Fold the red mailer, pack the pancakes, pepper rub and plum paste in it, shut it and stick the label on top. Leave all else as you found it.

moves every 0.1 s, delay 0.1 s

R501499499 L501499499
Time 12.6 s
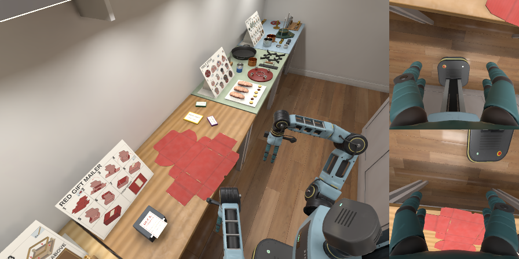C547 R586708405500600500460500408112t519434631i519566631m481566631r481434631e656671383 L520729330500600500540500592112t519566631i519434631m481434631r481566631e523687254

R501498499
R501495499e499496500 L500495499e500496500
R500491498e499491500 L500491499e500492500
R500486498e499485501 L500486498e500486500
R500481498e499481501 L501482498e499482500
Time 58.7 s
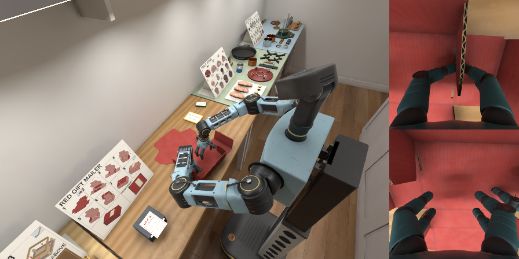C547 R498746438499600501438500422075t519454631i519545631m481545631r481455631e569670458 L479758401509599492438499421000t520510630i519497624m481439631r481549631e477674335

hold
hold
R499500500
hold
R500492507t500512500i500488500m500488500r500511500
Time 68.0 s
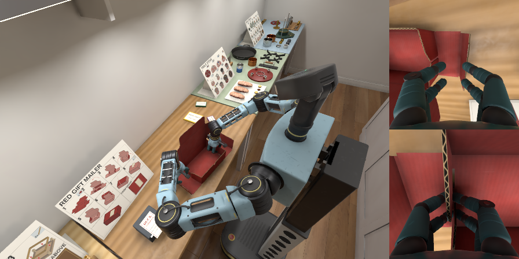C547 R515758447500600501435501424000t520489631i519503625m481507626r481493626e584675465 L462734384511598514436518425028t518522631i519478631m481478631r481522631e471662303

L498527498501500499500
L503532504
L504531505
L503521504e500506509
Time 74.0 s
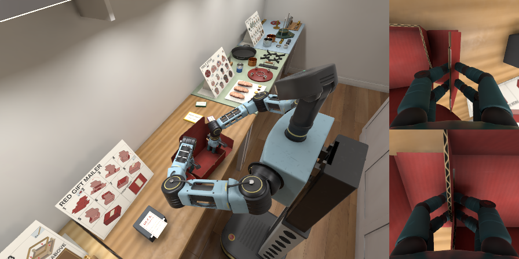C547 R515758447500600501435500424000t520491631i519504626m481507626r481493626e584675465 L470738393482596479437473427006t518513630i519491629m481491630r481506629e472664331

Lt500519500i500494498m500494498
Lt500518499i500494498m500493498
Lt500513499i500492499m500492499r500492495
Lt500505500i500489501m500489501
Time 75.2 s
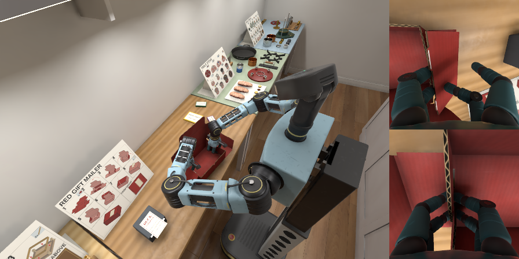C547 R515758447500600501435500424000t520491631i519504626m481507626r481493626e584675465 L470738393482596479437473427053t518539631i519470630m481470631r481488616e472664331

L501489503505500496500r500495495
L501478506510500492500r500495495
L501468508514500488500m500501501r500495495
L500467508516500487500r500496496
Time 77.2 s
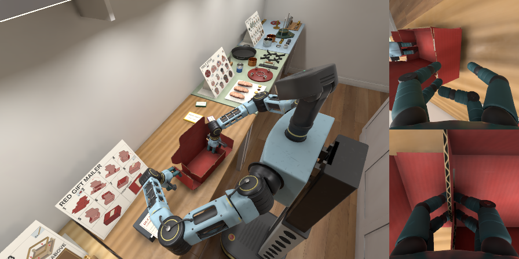C547 R515758447500600501435500424000t520491631i519504626m481507626r481493626e584675465 L457731382538582544447558438046t518531631i519469631m481469631r481480608e474664295

L503537506517500486500
L503538506517500486500
L505536507516500486500
L510527512512500490500
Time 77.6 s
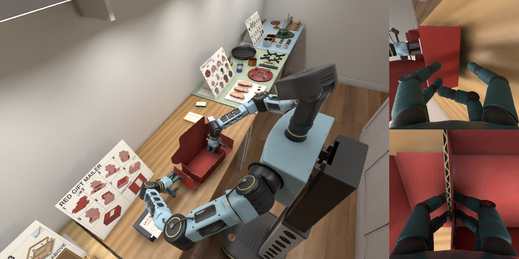C547 R515758447500600501435501424000t520491631i519504626m481507626r481493626e584675465 L458745384552562559459579453046t518531631i519469631m481469631r481480608e478678304

L516516518
L520508522
L521502524m500499499e500502503
L518493521495500504500
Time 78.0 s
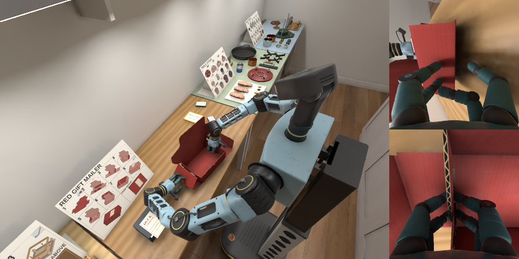C547 R515758447500600501435501424000t520491631i519504626m481507626r481493626e584675465 L464750390556553564465585460046t518531631i519469631m481469631r481480608e480683309

L515484518491500508500
L515480517487500511500i500499501m500498501
L515481517485500513500m500499501
L515484517484500514500i500498501m500500501
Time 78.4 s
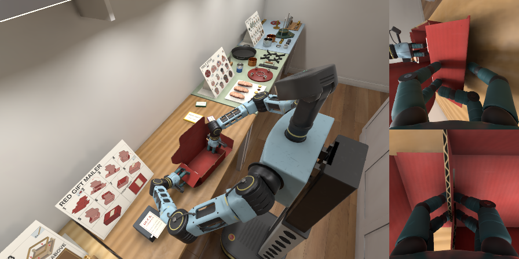C547 R515758447500600501435501424000t520491631i519504626m481507626r481493626e584675465 L469746396551564557458577452047t518531631i519469631m481468631r481480608e476676305

L515487517484500514500t500499501m500501500
L516491518485500515500
L516494518486500516500t500497501i500501500m500501500e490483519
L516499517488499518500t501496500
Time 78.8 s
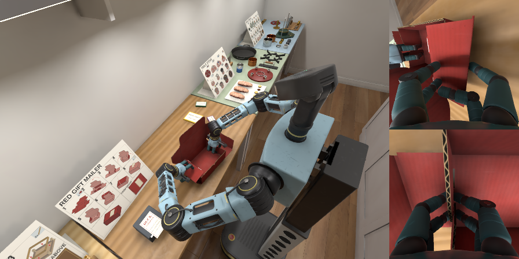C547 R515758447500600501435501424000t520491631i519504626m481507626r481493626e584675465 L473742400539580545447560440049t518533632i519467632m481468631r481480608e473671308

L515502516490499519500t501495499
L511507511493498520500t501495498i500502499
L508511507496498520500t500495498i500502499
L505514504497497521500t499496498i500503498
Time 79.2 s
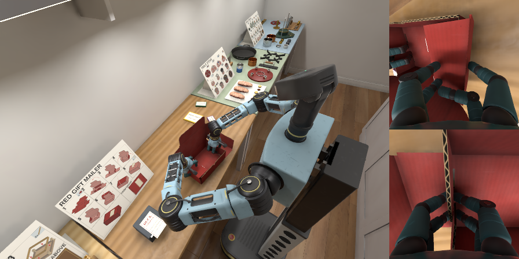C547 R515758447500600501435501424000t520491631i519504626m481507626r481493626e584675465 L477743405516593534436536433046t519530631i519468631m481469631r481480608e471667315

L504515503498497520500t498498499i500503498
L503510502499498514500t498501501
L502508501499499507500t498503502i500501500r500499499
Lt499505503i500499502r500498497
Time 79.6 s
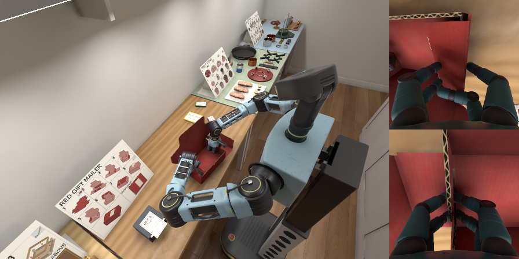C547 R515758447499600501435500424000t520491631i519504626m481507626r481493626e584675465 L478746406496594533431521430043t518530630i519471629m481469631r481479606e471667317

hold
hold
hold
Lt502487498i500508500m500507500r500499499
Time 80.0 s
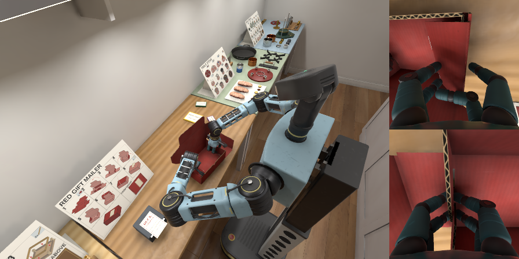C547 R515758447500600501435500424000t520490631i519504626m481507626r481493626e584675465 L478747406494594533431520430048t517534633i519469631m481469631r481477602e471668317

Lt502480498i500510500m500508501r500498497
Lt501479498i500510500m500516497r500497496
Lt501480497i500505500m500516496r500498496
Lt501477494m500516496r500498496
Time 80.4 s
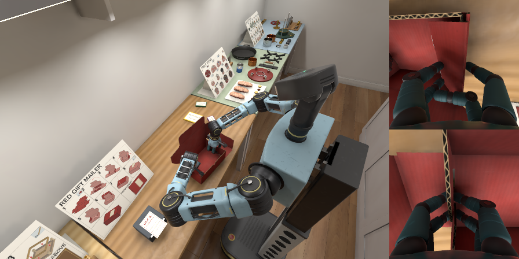C547 R515758447500600501435501424000t520490631i519504626m481507626r481493626e584675465 L478747406494594532431520430033t518524633i519475632m481474631r481475599e471668317

Lm500516496
Li501503499m500515495r500497496
Li501504499m500515495
hold
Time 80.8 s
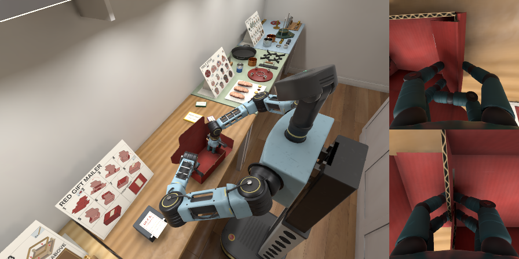C547 R515758447500600501435501424000t520490631i519504625m481507626r481493626e584675465 L477747405494595532431519430029t519520633i519475632m481477630r481476597e471668317

hold
R502507500500500501500 L503502502
R501504500 L501503500
R500502500501500502500 L500504499
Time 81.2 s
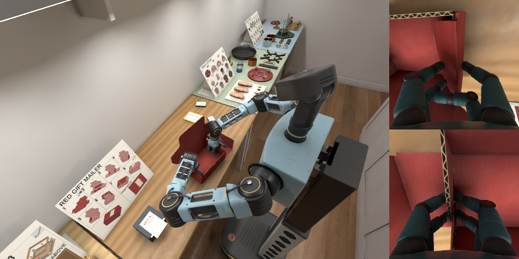C547 R515758447499600502435501424000t520490631i519504626m481507626r481493626e584675465 L477747405494595532431519430027t519518632i519475632m481478630r481476596e471668317

R499500500501500502500 L499504498
R499499500 L498504497m500515495r500497497
L497504496i500505499r500497496
R500500500500500500500 L498505497498499501500t500487495m500515495r500497496
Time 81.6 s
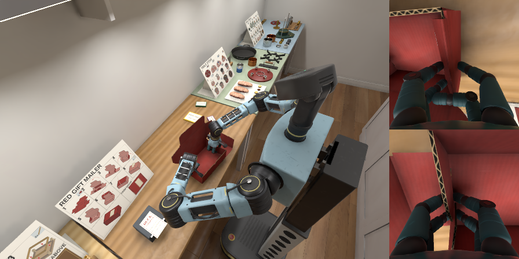C547 R515758447498600503435501424000t520490631i519504626m481506627r481492627e584675465 L476748404494594532431520431021t519511630i519474632m481480629r481475593e471668316

L500507498496498503500t500487495i500507499m500515495r500497496
L501508499494498505500t500486494i500508498r500498497
L501509499493497505500t500486494i500509498m500515494
L501510499493497505500
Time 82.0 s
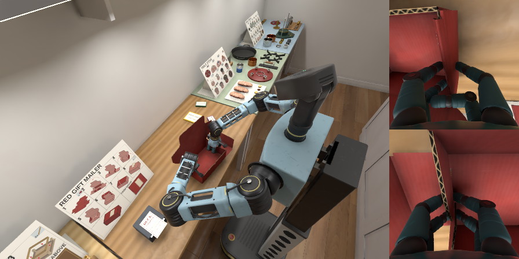C547 R515758447498600503435501424000t520490631i519504626m481506627r481492627e584675465 L476749404489595528431513429017t519507629i519475632m481481628r481474588e471668318

L501510499493497505500
L502511500492497505500
L502511500492496505500
L502512500492496505500e504504520
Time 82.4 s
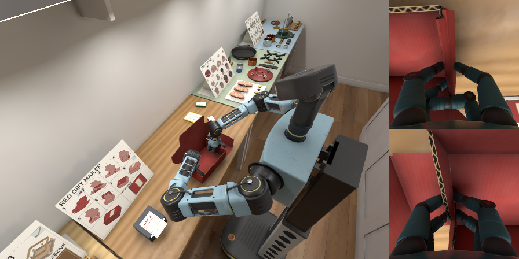C547 R515758447498600503435501424000t520490631i519504626m481506627r481492627e584675465 L475749404483596520433503426011t519505628i519478631m481482628r481473585e472668323

L502512500493497506500e504503520
L503512501493497506500
L503512501493497506500
L504512501493497505500
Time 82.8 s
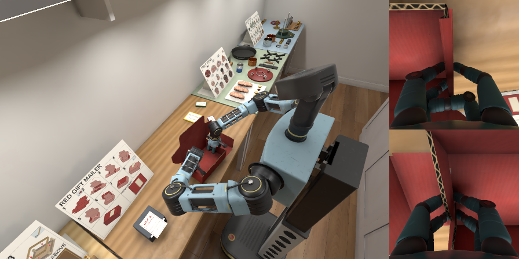C547 R515758447498600503435501424000t520490631i519504626m481506627r481492627e584674465 L475750403475596513435493424006t519503627i519481630m481484627r481473583e472668328

L504513501493497504500
L504513501494497504500i500504500
L504513502494497504500
L504514502494497504500
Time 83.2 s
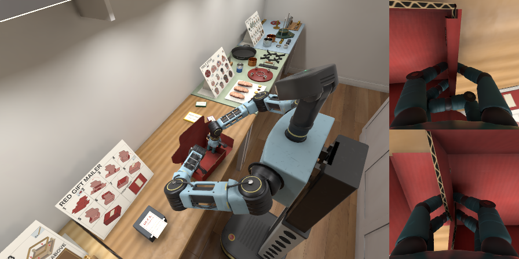C547 R515758447498600503435501424000t520490631i519504626m481506627r481492627e584674465 L475750403470595507437486423006t519504628i519482631m481484627r481474583e473669332

L504514502492497505500
L504514502491497506500
L504514502490497506500
L503514502492498505500
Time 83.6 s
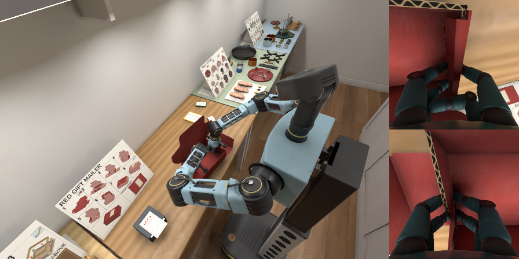C547 R515758447498600503435501424000t520490631i519504626m481506627r481492627e584674465 L475750404464593499441477423006t519504628i519482631m481484627r481475583e475669337

hold
hold
L502513500
hold
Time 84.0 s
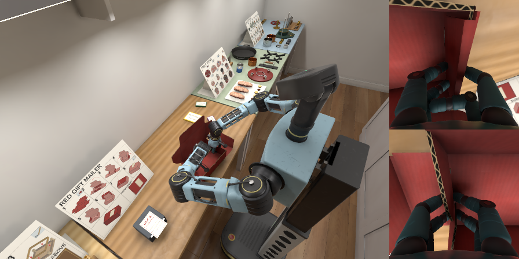C547 R515758447498600503435501424000t520490631i519504626m481506627r481492627e584675465 L476750404462592497442473423007t519505629i519482631m481485627r481475583e476670339

L502513499498499499500
L501510499501500497500
L501507499503501495500
L501503498505502493500
R499500500 L500500498506502493500
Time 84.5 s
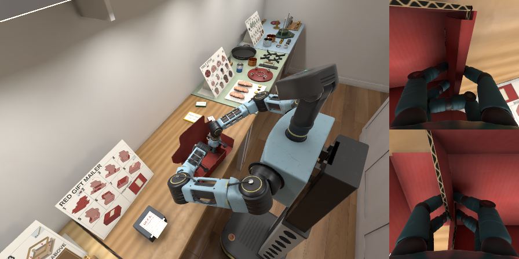C547 R515758447498600503435501424000t520490631i519504626m481506627r481492627e584675465 L476750404466594501439479424006t519505629i519483631m481485627r481473583e475669336

L501500498505501495500
L501500499
hold
L501500499500499499500
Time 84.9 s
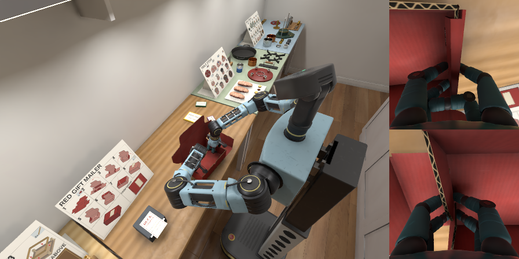C547 R514758447498600503435501424000t520490631i519504626m481506627r481492627e584674465 L476750404470595506437484424006t519505629i519482631m481485627r481472584e474669332

Lr500500504
hold
Lt500508503i500491500m500492500r500500501
Lt500517502i500490500m500493499r500500501
Lt500515501m500494498r500500501
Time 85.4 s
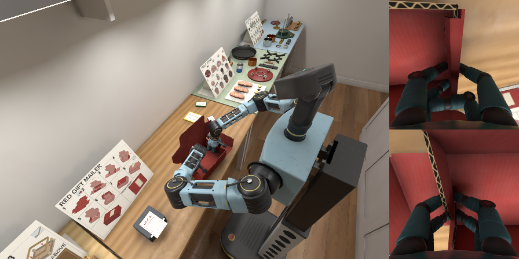C547 R514758447498600503435501424000t520490631i519504626m481506627r481492627e584674465 L476750404470595505437485424011t519507630i519480631m481483627r481472584e474669332

Lt500514500i500489500m500492499r500500499
Lt500517500i500494500m500491500r500500499
Lt500513501m500493501
Lt500508500i500499500
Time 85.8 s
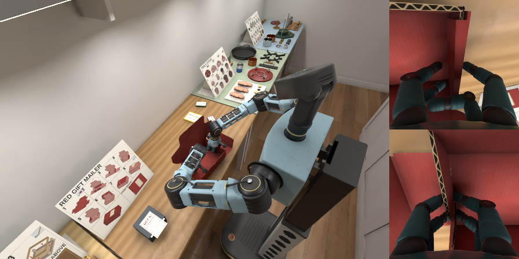C547 R514758447498600503435501424000t520490631i519504626m481506627r481492627e584674465 L476750404471595505438485423042t519528631i519469631m481474626r481472584e474669332

hold
hold
Lr500500501
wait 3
Rt500507497i500491495m500490495r500511495 L503480498501500494500
Rt500503499i500497498m500497498r500504498 L506461497502501487500
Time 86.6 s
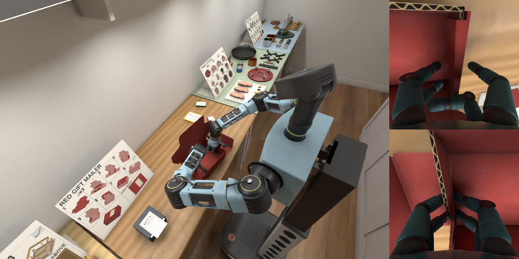C547 R514758447498600503435501424000t520490631i519504626m481506627r481492627e584674465 L476750404471596505438485423047t519532631i519469631m481471627r481472584e473668332

Rt500499500i500501500m500501500r500499500 L511451500502501483500t500499500m500500501
Rt500497500i500503500m500503500r500497500 L517458506501501483500t500498501m500501503
Rt500495499i500505500m500505500r500495500 L526475519497500485500t499497501m500502503e502494520
Rt499487499i500515503m500514502r500486502 L534493529494500487500e509501539
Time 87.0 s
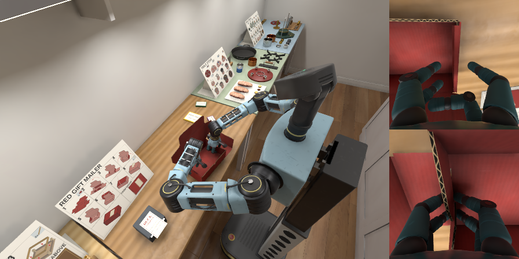C547 R514758447498600503435501424002t520488631i519506626m481509627r481490627e584674465 L480736404489599507435498424046t519531631i519469631m481471628r481472584e471663329

Rt499489500i500514504m500513503r500486503 L531514528493500490500m500500502
R501498501t499493500i500511504m500509503r500489503 L523532520495500494500t500499500
R501489500t499499500r500497502 L512546509
R500478498m500502501 L505552502
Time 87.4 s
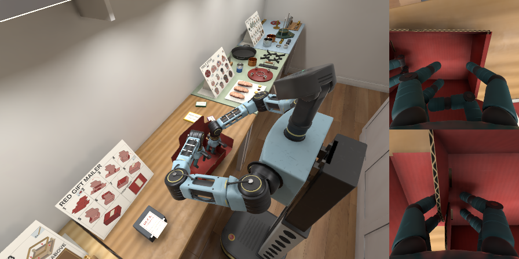C547 R514758447498600503435501424026t519477631i519520630m481521630r481477630e584674466 L490741413500600499435499424044t519529631i519469631m481472630r481472584e476668341

R500465498i500502501m500501501 L501547498
R500457499e502480510 L500538498
R501452500t500502500i500498500m500497500r500503500 L500526498
R502451501t500506499i500492498m500492498r500508498 L501519499
